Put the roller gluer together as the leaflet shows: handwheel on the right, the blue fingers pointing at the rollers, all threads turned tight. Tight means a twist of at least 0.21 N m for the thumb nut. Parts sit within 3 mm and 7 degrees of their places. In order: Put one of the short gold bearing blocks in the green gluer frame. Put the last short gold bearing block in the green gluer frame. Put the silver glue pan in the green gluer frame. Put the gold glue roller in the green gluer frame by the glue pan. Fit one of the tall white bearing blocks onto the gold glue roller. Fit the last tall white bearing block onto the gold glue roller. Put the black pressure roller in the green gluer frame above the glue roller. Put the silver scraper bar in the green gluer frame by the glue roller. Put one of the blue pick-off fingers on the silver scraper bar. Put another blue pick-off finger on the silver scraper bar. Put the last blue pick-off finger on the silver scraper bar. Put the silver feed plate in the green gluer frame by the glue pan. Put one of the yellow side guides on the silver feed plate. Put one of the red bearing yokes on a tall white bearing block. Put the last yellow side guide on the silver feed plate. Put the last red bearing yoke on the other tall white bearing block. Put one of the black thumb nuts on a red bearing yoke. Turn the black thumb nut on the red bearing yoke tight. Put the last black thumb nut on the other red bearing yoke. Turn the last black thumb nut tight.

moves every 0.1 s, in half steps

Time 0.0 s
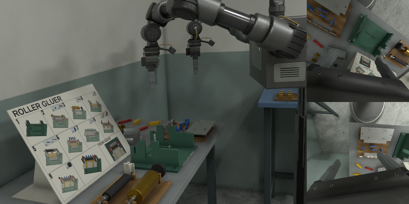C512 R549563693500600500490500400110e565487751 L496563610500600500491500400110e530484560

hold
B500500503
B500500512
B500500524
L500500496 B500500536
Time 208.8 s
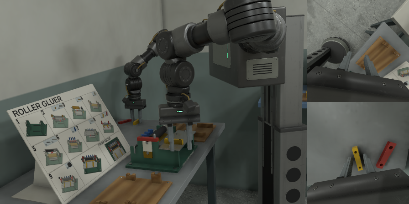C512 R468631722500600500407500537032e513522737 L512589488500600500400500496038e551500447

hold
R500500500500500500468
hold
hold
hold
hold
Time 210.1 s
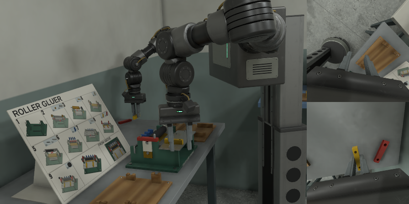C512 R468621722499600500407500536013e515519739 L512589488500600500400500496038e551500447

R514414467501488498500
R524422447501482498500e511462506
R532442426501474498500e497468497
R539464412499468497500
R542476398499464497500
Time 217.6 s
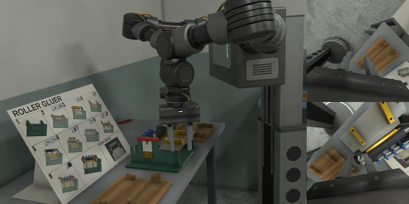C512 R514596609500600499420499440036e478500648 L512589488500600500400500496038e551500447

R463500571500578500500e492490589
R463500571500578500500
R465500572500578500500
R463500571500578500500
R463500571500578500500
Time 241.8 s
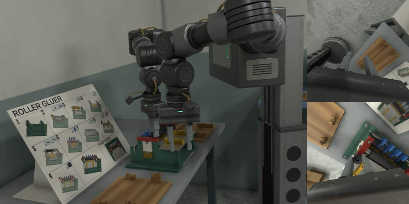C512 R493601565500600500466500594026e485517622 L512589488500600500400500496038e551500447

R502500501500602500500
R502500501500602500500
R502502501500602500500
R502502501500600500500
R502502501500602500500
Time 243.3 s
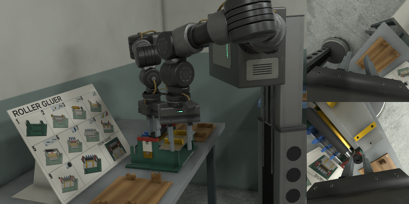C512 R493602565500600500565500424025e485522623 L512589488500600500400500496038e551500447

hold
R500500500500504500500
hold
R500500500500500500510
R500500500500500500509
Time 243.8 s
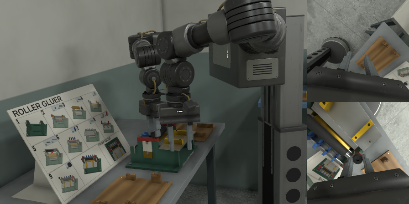C512 R493602565500600500561500421035e485522623 L512589488500600500400500496038e551500447

hold
hold
R502500501500494500500e500490500
R502500501500458500500e501446492
R500500500500414500500e506412485
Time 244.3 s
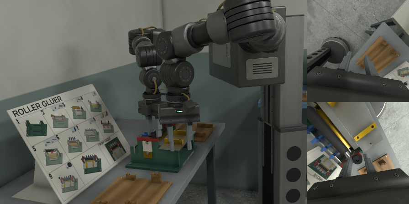C512 R493602565500600500577500436034e485517622 L512589488500600500400500496038e551500447

R499500502500390500500e507426488
R501498503501386498500
R500498500501388498500
R499500502500388500500
R497500501498386499500
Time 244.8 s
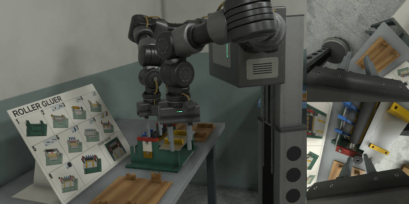C512 R493602565500600501594500535034e487504619 L512589488500600500400500496038e551500447

R500500500500388500500
R500498500500388500500
R502498501500386500500e507484494
R500500500500386500500e503494499
R500500500500386500500e499500502
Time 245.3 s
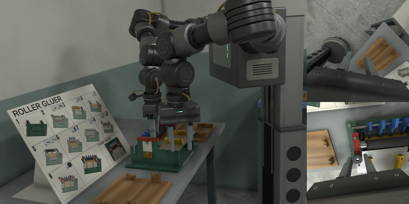C512 R493602565500600501516499599034e489500617 L512589488500600500400500496038e551500447

R499500502500386500500
R499500502500386500500e500500500
R500500500500386500500
R500500500501388498500e496506505
R500498500500386500500
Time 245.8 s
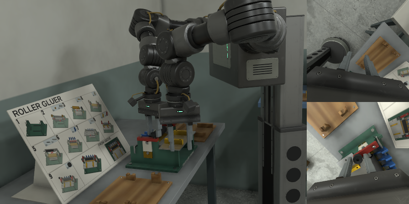C512 R493602565500600500422499562034e489499617 L512589488500600500400500496038e551500447

R500500500500388500500e499500502
R500500500500386500500e496506505
R502500501501386498500
R499500502500386500500e500500500
R500500500500384500500e499498504
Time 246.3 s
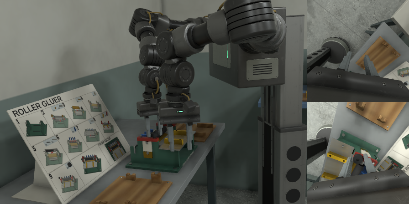C512 R493602565499600500407499462034e489499617 L512589488500600500400500496038e551500447

R500500500499386497500e496504505
R500498500500386500500e499498502
R500500500500388500500e499498502
R500500500500392500481
R500500500500430500500
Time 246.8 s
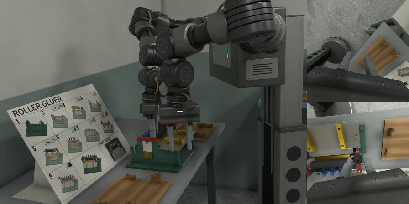C512 R493602565500600499482499402026e489498617 L512589488500600500400500496038e551500447

R502500501500472500500
hold
R502500501500506500500
R502500501500544500500
R502500501500590500500
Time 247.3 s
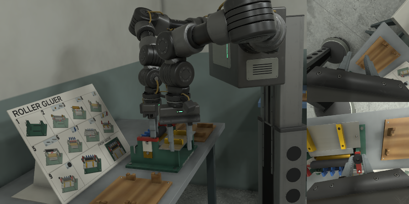C512 R493602565500600500476500403026e489498617 L512589488500600500400500496038e551500447

R502500501500614500500
R500500500498620499500
R500500500500618500500
R500500500500618500500
R500500500500618500500
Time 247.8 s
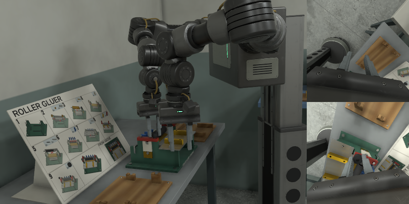C512 R493602565500600500401500486025e486506620 L512589488500600500400500496038e551500447

R500498500500618500500e496516505
R500498500499618502500e500504500
R500498500499618502500e500496500
R500498500499618502500e500500500
R500498500500616500500e504494495
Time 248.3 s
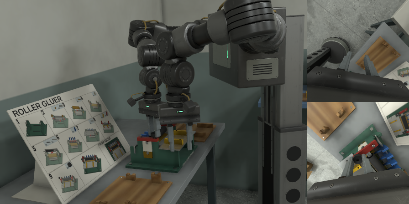C512 R493602565500600500442500582025e486509620 L512589488500600500400500496038e551500447

R500498500500618500500
R500498500501618503500e501496498
R500498500502616501500e501494496
R500498500500618500500e500494500
R500498500500618500500e500498500
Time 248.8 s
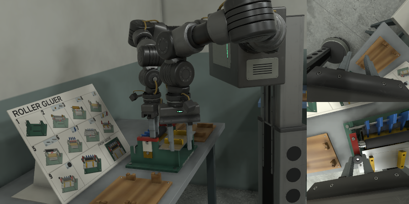C512 R493602565500600500546500589025e486509620 L512589488500600500400500496038e551500447

R499498502502618501500e501498498
R499498502502616501500e500496500
R500498500500618500500e499502502
R502498501500620500500e499500502
R502498501500618500500e500500500
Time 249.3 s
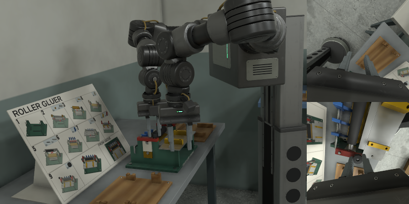C512 R493602565500600500600500499025e486509620 L512589488500600500400500496038e551500447

R502498501500616500500e500498500
R502498501500616500500e499506502
R502498501500618500500
R502498501500612500500
R502498501500574500500
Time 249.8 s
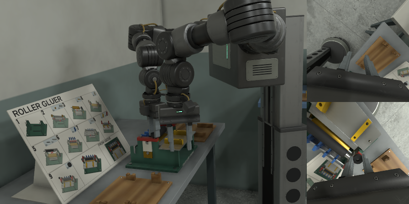C512 R493602565500600500550500414025e485513621 L512589488500600500400500496038e551501447

hold
hold
hold
R502498501500500500510
R502498501500500500509
hold
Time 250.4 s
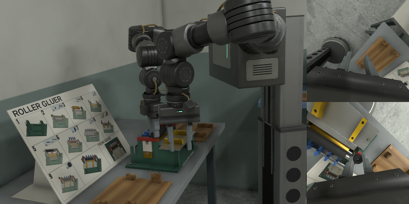C512 R493602565500600500546500411032e485514622 L512589488500600500400500496038e551501447

hold
R500498500500496500500
R499500502500458500500e501482498
R499500502501414498500
R499500502501392498500
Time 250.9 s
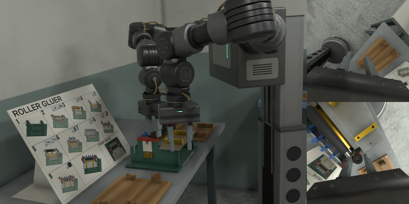C512 R493602565501600500571499430034e485511621 L512589488500600500400500496038e551500447

R500500500500388500500e505470493
R500500500500384500500
R500498500500386500500
R500498500500386500500e511466487
R501500503500388500500
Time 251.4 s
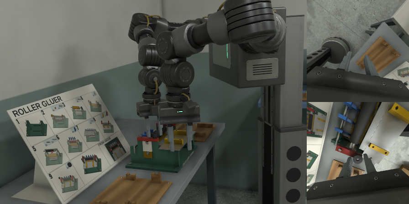C512 R493602565500600501593500537034e487503618 L512589488500600500400500496038e551500447

R499500502500386500500
R500500500500386500500e503488497
R500500500500386500500e500500500
R500500500500388500500
R499500502500386500500e500500500
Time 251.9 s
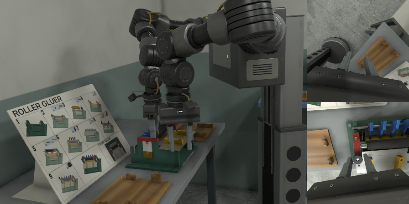C512 R493602565499600501513499599034e489499616 L512589488500600500400500496038e551501447

R500498500500386500500
R500500500501386498500e496506505
R500500500500386500500e495504507
R499502502500386500500e500500500
R499500502500388500500e499498502
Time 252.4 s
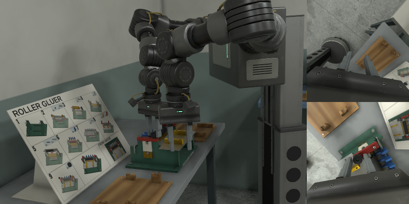C512 R493602565499600500420499560034e489499617 L512589488500600500400500496038e551500447

R500498500500386500500e499498502
R500498500500388500500e499498502
R500500500500386500500e500500500
R502500501501386498500e500500500
R500500500501386498500e496504505
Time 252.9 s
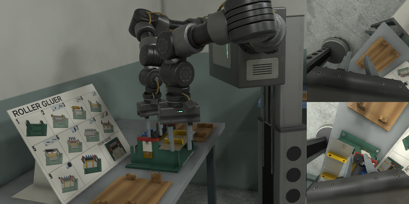C512 R493602565500600500408500460034e489499617 L512589488500600500400500496038e551500447

R500500500500386500500
R500500500500386500500e499500502
R500500500500392500481
R500500500501428498500
hold
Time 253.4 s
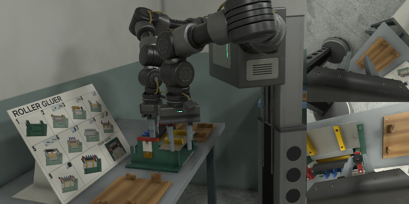C512 R493602565500600500469500405026e489498616 L512589488500600500400500496038e551500447

R502500501500496500500
R502500501498504499500
R502500501500542500500
R502500501500586500500
R502500501500608500500
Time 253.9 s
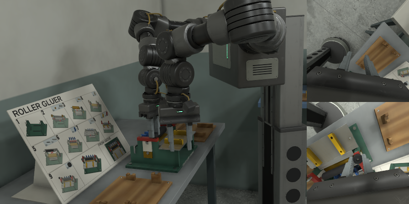C512 R493602565500600500434500425026e488500617 L512589488500600500400500496038e551500447

R500500500500614500500
R500500500499612502500
R500500500499612502500
R500500500500614500500
R500500500499612502500e496512505
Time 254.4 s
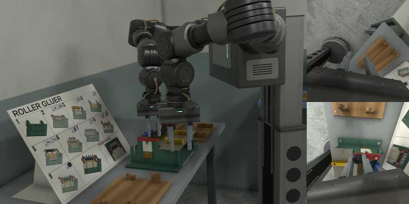C512 R493602565500600500402500520025e486508620 L512589488500600500400500496038e551500447

R500500500499612502500
R500500500500612500500e500496500
R500500500500612500500
R500500500502612501500e501498496
R500498500500612500500e500500500
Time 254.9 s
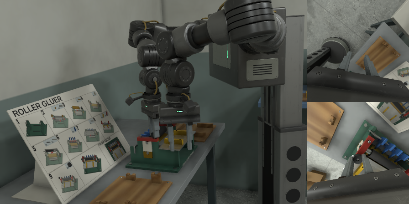C512 R493602565500600500469500595025e486509620 L512589488500600500400500496038e551500447

R500498500500612500500e503494497
R500498500502612501500e501496496
R500498500502614501500e501496496
R499498502500614500500e499504502
R499498502500612500500e499498502
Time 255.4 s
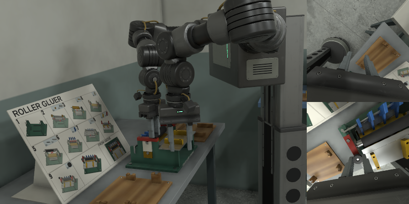C512 R493602565500600500566500575025e485509620 L512589488500600500400500496038e551500447

R499498502502610501500e501498498
R499498502502612501500e501496498
R501498503500614500500e502504501
R502498501500614500500e499502502
R502498501500612500500e500500500
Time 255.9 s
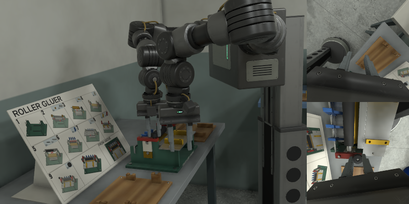C512 R493602565500600500599500490025e485510621 L512589488500600500400500496038e551501447

R502498501500610500500e500498500
R502498501500612500500e499506502
R502498501500606500500
R502498501500570500500
R502498501500530500500
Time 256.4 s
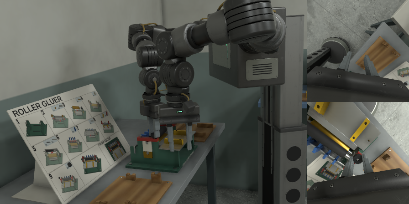C512 R493602565500600499551499414025e485512621 L512589488500600500400500496038e551500447

hold
hold
R502498501500498500510
R502498501500498500509
hold
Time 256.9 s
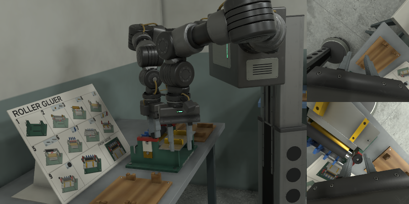C512 R493602565500600499551499414035e485512621 L512589488500600500400500496038e551500447

hold
R499500502500496500500
R499500502500458500500
R500500500500414500500e505478493
R500500500500392500500
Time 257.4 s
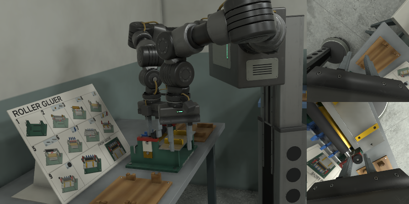C512 R493602565500600500581500442034e485510621 L512589488500600500400500496038e551501447

R500498500500386500500e509466488
R500498500500386500500
R500500500500386500500
R499502502500388500500e511470487
R499500502500386500500
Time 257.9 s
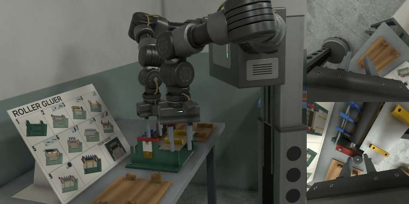C512 R493602565500600500591500542034e487502618 L512589488500600500400500496038e551500447

R502498501500384500500e508484490
R502498501500388500500e501500498
R499500502500386500500e500500500
R497500501500386500500e500500500
R500500500500388500500
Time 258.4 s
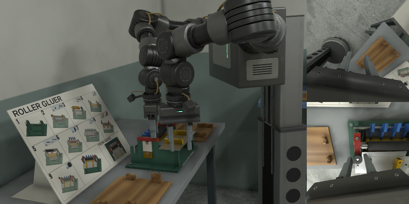C512 R493602565500600500507500600034e488500617 L512589488500600500400500496038e551500447

R500500500500388500500e500500500
R500500500500386500500
R500500500500388500500e500500500
R500498500500386500500e500500500
R502500501500386500500e496504505
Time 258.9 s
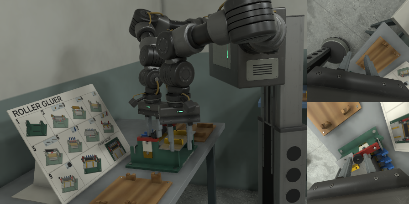C512 R493602565499600500424499564034e489499616 L512589488500600500400500496038e551501447

R500500500500386500500e496504505
R500500500501386498500
R499500502501386498500e499498502
R500500500498388499500e499498502
R500500500498386499500e496506505
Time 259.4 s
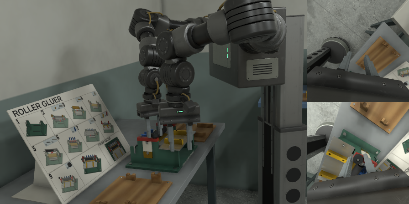C512 R493602565500600499411500455034e489499617 L512589488500600500400500496038e551500447

R499500502500388500500e500502500
R499500502500386500500e500500500
R500500500500392500481e500500500
R500500500500430500500e497508503
R502500501500472500500
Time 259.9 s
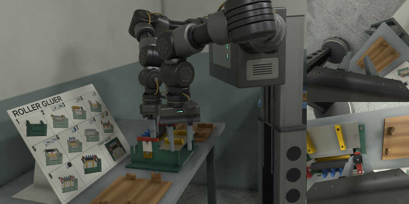C512 R493602565500600500473500404026e488500617 L512589488500600500400500496038e551500447

hold
R500498500500506500500
R500498500500544500500
R500498500500586500500
R500498500500608500500
